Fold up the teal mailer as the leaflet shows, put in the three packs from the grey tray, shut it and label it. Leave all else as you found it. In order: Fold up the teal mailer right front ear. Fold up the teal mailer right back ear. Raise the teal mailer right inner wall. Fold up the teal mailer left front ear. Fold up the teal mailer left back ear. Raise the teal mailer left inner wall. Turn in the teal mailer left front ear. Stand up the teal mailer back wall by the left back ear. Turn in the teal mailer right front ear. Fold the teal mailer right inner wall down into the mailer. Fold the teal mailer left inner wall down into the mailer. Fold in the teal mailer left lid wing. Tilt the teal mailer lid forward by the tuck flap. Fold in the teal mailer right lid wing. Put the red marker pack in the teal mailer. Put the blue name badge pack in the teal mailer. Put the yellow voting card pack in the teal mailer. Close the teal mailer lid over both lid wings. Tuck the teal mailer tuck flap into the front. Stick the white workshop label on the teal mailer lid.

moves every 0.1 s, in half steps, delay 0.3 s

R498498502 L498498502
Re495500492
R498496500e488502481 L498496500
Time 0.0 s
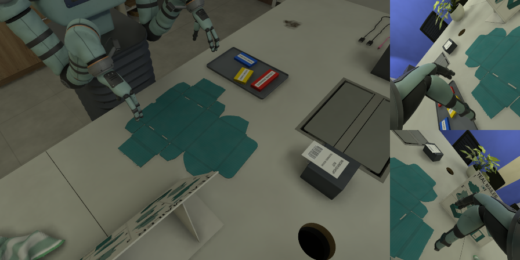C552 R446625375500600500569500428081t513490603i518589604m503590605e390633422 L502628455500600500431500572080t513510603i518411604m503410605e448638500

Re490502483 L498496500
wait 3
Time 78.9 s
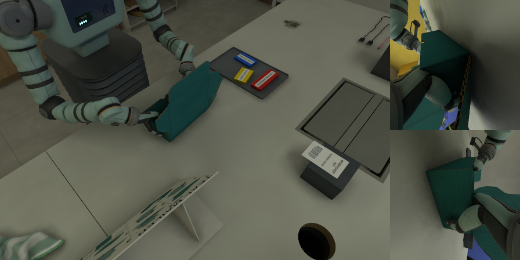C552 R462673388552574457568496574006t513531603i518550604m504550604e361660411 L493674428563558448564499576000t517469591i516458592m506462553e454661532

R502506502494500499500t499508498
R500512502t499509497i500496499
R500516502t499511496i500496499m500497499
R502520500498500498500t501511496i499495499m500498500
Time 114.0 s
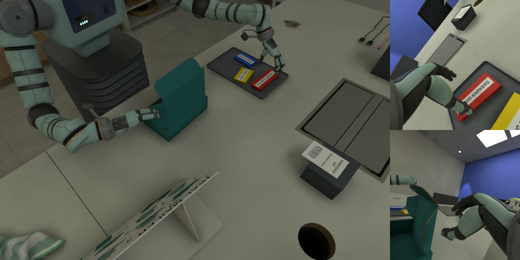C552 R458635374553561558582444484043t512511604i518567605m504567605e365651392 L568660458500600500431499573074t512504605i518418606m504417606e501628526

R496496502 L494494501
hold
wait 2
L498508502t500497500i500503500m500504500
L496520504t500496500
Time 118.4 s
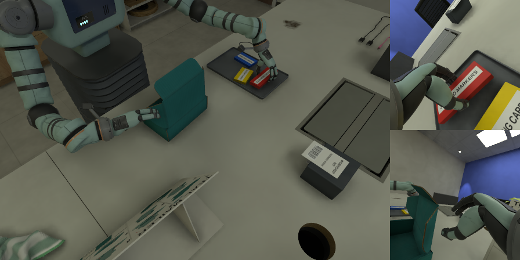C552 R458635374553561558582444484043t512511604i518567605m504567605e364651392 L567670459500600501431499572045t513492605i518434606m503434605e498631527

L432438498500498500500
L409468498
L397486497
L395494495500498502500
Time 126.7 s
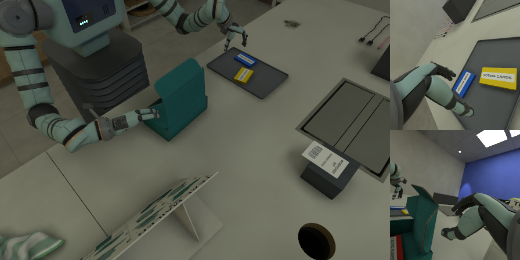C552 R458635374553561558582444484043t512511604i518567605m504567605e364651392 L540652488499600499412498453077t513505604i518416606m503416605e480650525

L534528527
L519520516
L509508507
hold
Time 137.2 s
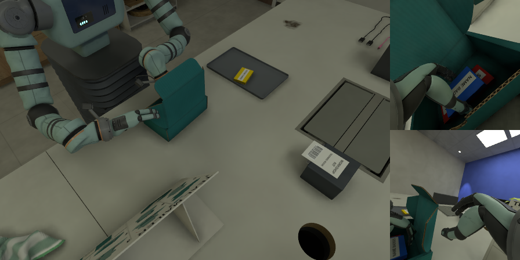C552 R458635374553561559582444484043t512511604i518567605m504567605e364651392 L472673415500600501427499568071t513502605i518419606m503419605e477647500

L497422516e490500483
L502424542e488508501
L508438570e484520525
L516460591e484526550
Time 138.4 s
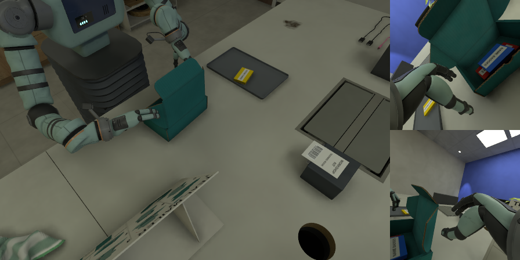C552 R458635374553561559582444484043t512511604i518567605m504567605e364650392 L486651451499600500427499568072t513503605i518418606m503418605e478651529

L603498525502490500500
L602498519500490500500
L602500519500488498500
L602500519500488498500
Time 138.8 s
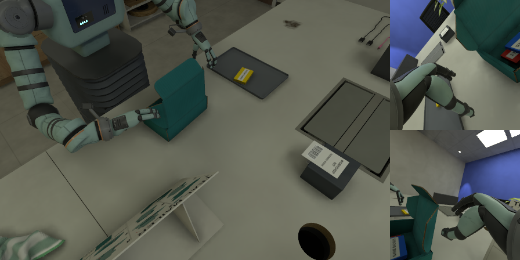C552 R458635374553561558582444484043t512511604i518567605m504567605e364651392 L507652461499600500423499564080t513507604i518414605m503415605e484645540

L600502517500488498500
L590518516500490498500
L573532514500494498500
L549532510
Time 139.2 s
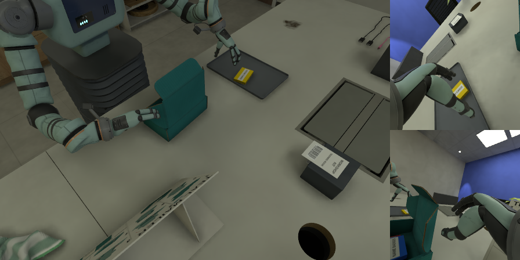C552 R458635374553561558582444484043t512511604i518567605m504567605e364651392 L530652465499600501418499557080t513507604i518414605m503415605e489640541

L527522506
L510510501
hold
hold
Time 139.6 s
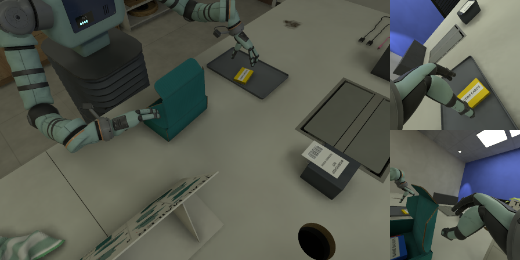C552 R458635374553561558582444484043t512511604i518567605m504567605e364651392 L544659468499600501416499554080t513507604i518414605m503415605e490639540

hold
hold
hold
hold
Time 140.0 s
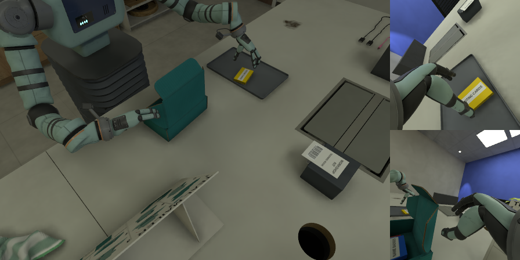C552 R458635374553561558582444484043t512511604i518567605m504567605e364651392 L545660467500600501416499554080t513507604i518414605m503415605e490639540

L496496498
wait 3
L498508502t500496500i500503500m500504500
L496522504
L496538504500498500500i500503500
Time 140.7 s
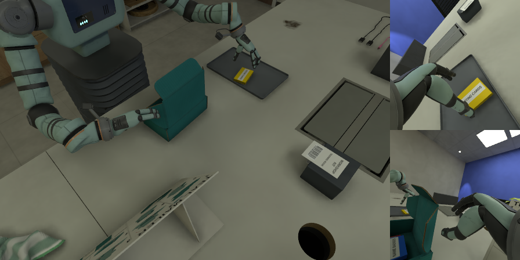C552 R458635374553561558582444484043t512511604i518567605m504567605e364651392 L545659467500600501416499554080t513507604i518414605m503415605e490639540

L496550502t500497500
L498548502t500492501i500504501m500503500
L498536502t499500500i500501500m501500500
L498528502t500502500
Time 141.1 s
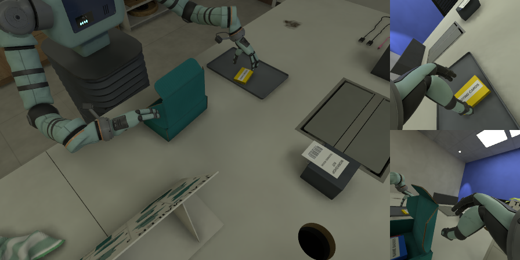C552 R458635374553561558582444484043t512511604i518567605m504567605e364651392 L545666468499600500415499553072t513503605i518418606m503418605e487642541

L498522500m500499500
L498510500
hold
hold
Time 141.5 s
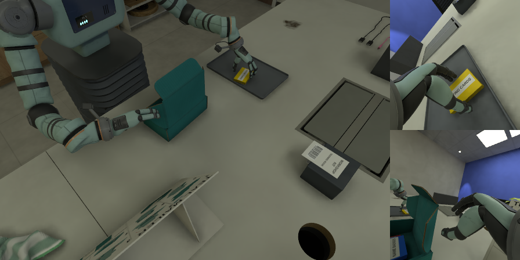C552 R458635374553561558582444484043t512511604i518567605m504567605e364651392 L545675468499600501415499553069t513501605i518420606m504419605e484644541

Lt500498500i500501500m500503500
Lt500496500i500503500m500505500
Li500503500m500505500
Lt500497500i500503500m500505500
Lt500497500i500503500m500505500
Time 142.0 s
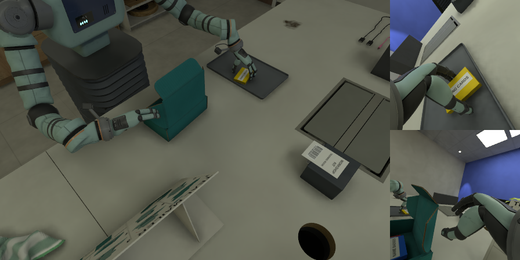C552 R458635374553561558582444484043t512511604i518567605m504567605e364651392 L545676468499600501415499553069t513501605i518420606m503420605e484644541

Lt500497500i500503500m500505500
Lt500497500i500503500m500505500
Lt500497500i500503500m500505500
Lt500497500i500503500m500505500
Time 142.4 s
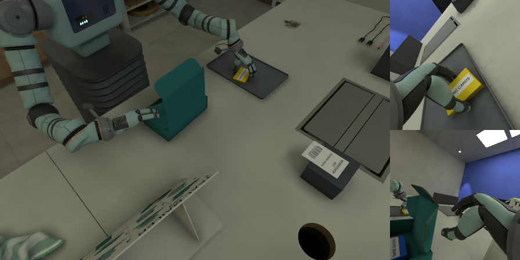C552 R458635374553561558582444484043t512511604i518567605m504567605e364651392 L545676468500600501415499553058t513497605i518425606m503427605e484644541

Lt500502500i500503500m500499500
Li500503500m500499500
Li500504500
hold
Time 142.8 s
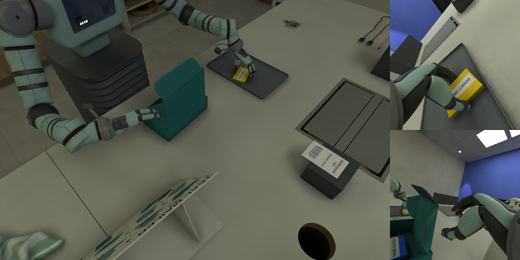C552 R458635374553561558582444484043t512511604i518567605m504567605e364651392 L545676468500600501415499553055t513497605i518428606m503429605e484644541

Lt500501500i500504500
Lt500497500i500501500m500502500
Lt500491500i500503499m500503499
Lt500486500i500506499m500504499
Lt500488500
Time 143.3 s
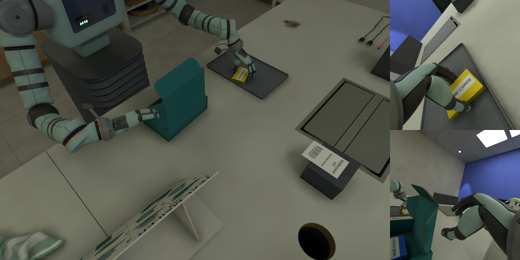C552 R458635374553561558582444484043t512511604i518567605m504567605e364651392 L545676468500600501415499553055t513498605i518431606m503429605e484644541

Lt501488499i499509499m500505499
hold
L498498500
Lt501488500m500505500
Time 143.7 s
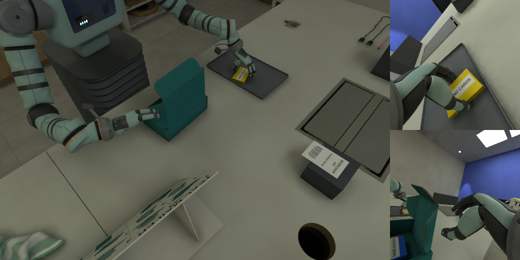C552 R458635374553561558582444484043t512511604i518567605m504567605e364651392 L545676468499600501415499553052t513495605i518431605m503431605e484644541

L498494502
L498484502
L498468500
L498442500
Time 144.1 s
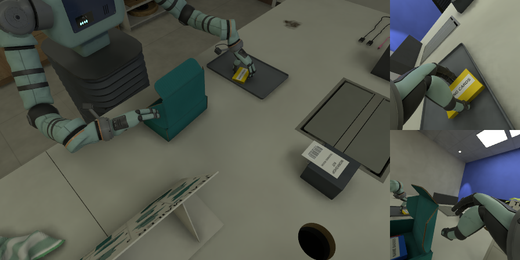C552 R458635374553561558582444484043t512511604i518567605m504567605e364651392 L545676468499600501415499553051t513496604i517431605m503432605e484644541

L494420501
L480410496500502500500
L457414492500504500500
L431438486500506500500e501502492
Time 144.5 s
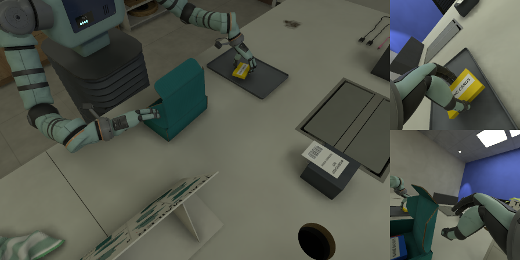C552 R458635374553561558582444484043t512511604i518567605m504567605e364651392 L544665468500600500415500553051t513496605i517432605m503432605e487641541

L408466480500510500500
L398484479500512500500
L396494479500510502500
L396498477500508502500t499487499
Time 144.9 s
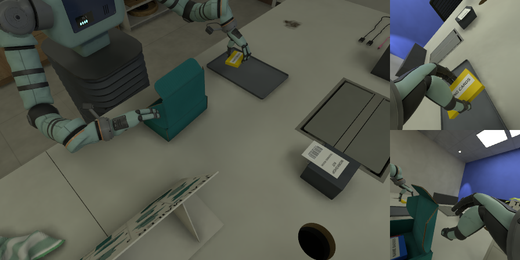C552 R458635374553561559582444484043t512511604i518567605m504567605e364651392 L531652465500600500418500557051t513496605i517432605m503432605e488641540

L395498475500510502500
L395500473500510502500
L397500467500508502500e476528454
L406500454500506502500e474528434
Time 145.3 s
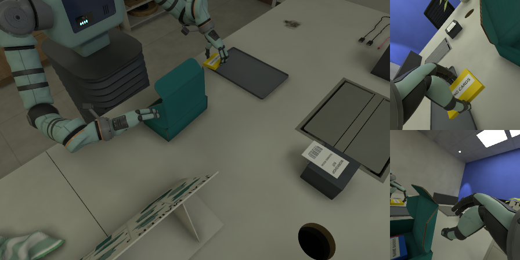C552 R458635374553561558582444484043t512511604i518567605m504567605e364651392 L508651460501600500422500563051t512496604i517432605m503432605e484645538

L414502439500506502500
L425502426
L437502419500502500500
L444502412500502500500
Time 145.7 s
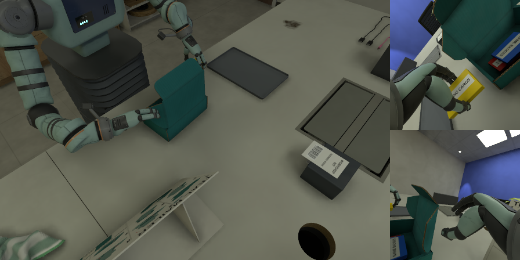C552 R458635374553561558582444484043t512511604i518567605m504567605e364651392 L488652450500600500426500567051t512496604i517432605m503432605e478651525

L454504410
L464508413e502478430
L473510422t501487500i500508500
L483506445
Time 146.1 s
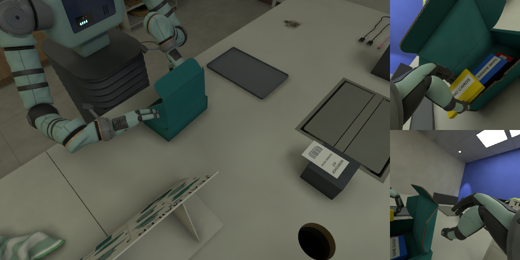C552 R458635374553561558582444484043t512511604i518567605m504567605e364651392 L475653430500600501426499568051t512496604i517432605m503432605e472652505

L491502467e518480476
L497498486
hold
hold
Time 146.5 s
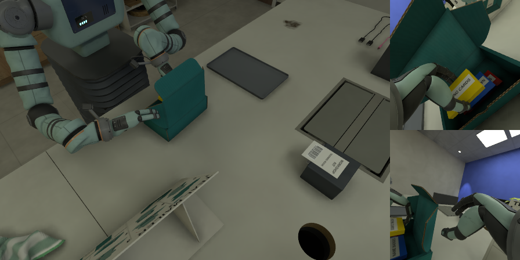C552 R458635374553561559582444484043t512511604i518567605m504567605e364651392 L471655417501600501427499568051t512496604i518432606m503432605e473647495

hold
L500498502
L500502502
L500510500
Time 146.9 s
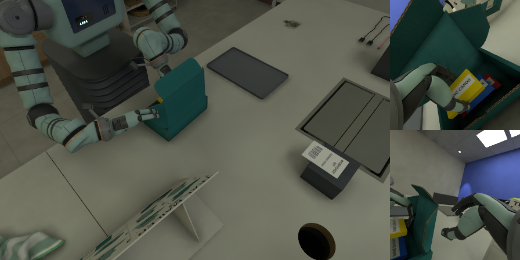C552 R458635374553561559582444484043t512511604i518567605m504567605e364651392 L471655417500600501427500568051t512496604i518432606m503432605e474647495

L502526496
L501542494
L501544494
L502536498
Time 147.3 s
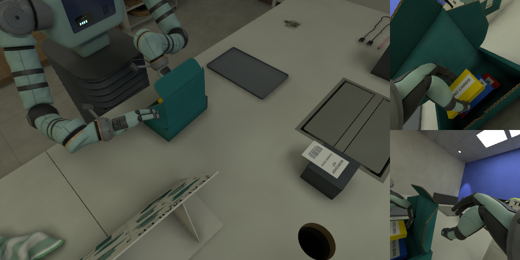C552 R458635374553561559582444484043t512511604i518567605m504567605e364651392 L471659416500600501426500568051t512496604i518432606m503432605e475646496

L500526500
L498520500e510496505
L500512502t501494500i500504499m500502499
Lt500499500i500500501m500501500
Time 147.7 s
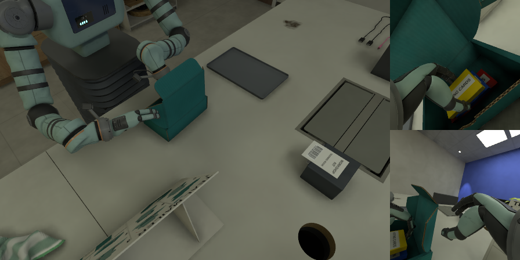C552 R458635374553561559582444484043t512511604i518567605m504567605e364651392 L471668415500600501427500568051t512496604i518432606m503432605e476647498

Lt500501500i500499500m500499500
Lt500501500i500498500m500498500
Lt500502500i500498500m500497500
Lt500503500i500497500m500497500
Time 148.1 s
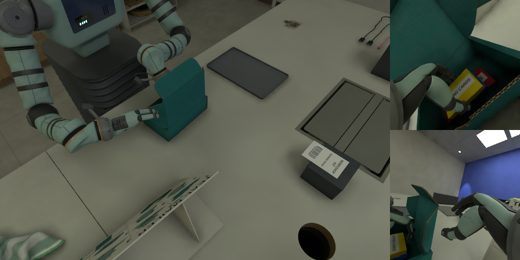C552 R458635374553561559582444484043t512511604i518567605m504567605e364651392 L471670414500600501427500568054t512497604i518430606m503431605e478646498

Lt500508500i500490500m500490500
Lt500505500
Lt500501500
hold
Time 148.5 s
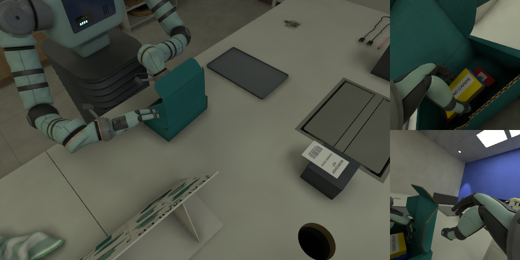C552 R458635374553561559582444484043t512511604i518567605m504567605e364651392 L471670415500600501427500568062t512501604i518426606m503426605e478646499

hold
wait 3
L498490502
L498478504
L497456508
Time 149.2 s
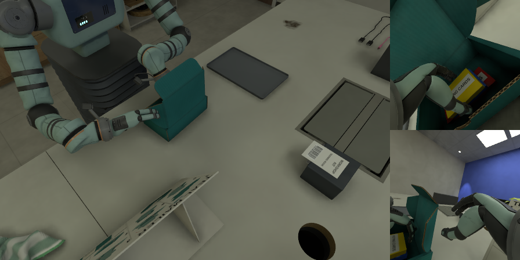C552 R458635374553561559582444484043t512511604i518567605m504567605e364651392 L471670414500600501427500568070t512502604i518420606m503420605e478646498

L497430516
L497426538
L498442570e480522526
L505462586500510500500e503518554
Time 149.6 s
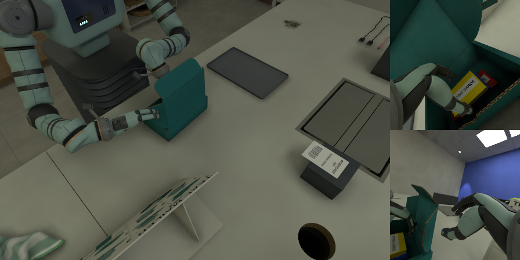C552 R458635374553561559582444484043t512511604i518567605m504567605e364651392 L471661416500600501427500568070t512502604i518420606m503420605e476647497

L519478581502528500500
L530488568502544500500t500494500i500504500m500506500
L537494557502556500500t500488500i500510500m500511500
L541494551500560500500t500488500i500510500m500512500
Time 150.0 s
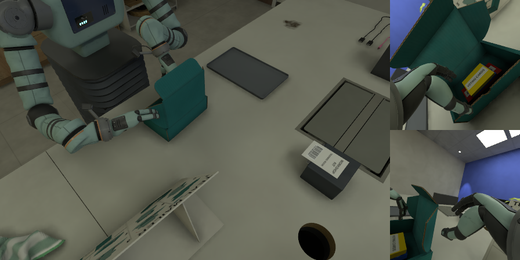C552 R458635374553561559582444484043t512511604i518567605m504567605e364651392 L473652432500600500434500575070t512502604i518420606m503420605e477650507

L540494547500560500500t500495500i500509500m500505500e533470585
L540494543500560500500t500496500i500503500m500503500e520474573
L542496541500560500500t500499500i500499500e515474561
L542496541500560500500t500494500i500501500m500503500e514474549
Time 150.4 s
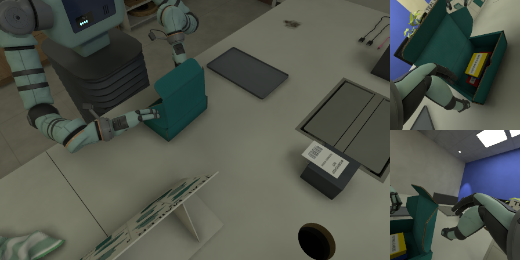C552 R458635374553561559582444484043t512511604i518567605m504567605e364651392 L481651443501600500472500596048t513491604i518430606m503431605e488643528

L542496543500560500500t500499500m500501500e513476537
L539496539500560500500t500495500i500505500m500502500e516474523
L537494535502560500500t500501500i500501500m501500500e521472510
L534492527502560498500e526470494
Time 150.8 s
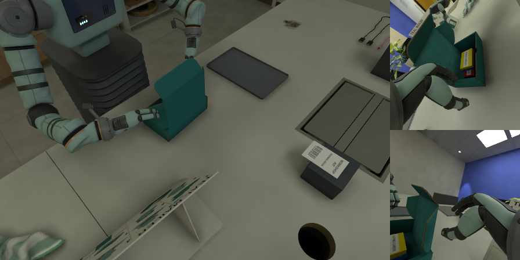C552 R458635374553561559582444484043t512511604i518567605m504567605e364651392 L491650452500600500518500598043t513488605i518432606m503433605e491637540

L532488517500560498500m500499500e530470479
L531484505495538508500e520480480
L528480496486500527500e501500492
L525478488481472538500e488516497
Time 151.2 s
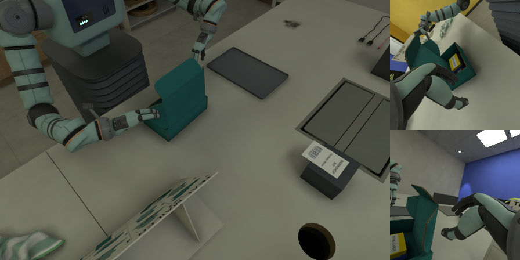C552 R458635374553561558582444484043t512511604i518567605m504567605e364651392 L498649457501600500555500584042t512488605i518433606m504433605e495633541

L522476478482464542500e483524493
L521472468480462542500
L519472462480462542500
L515472461480464542500
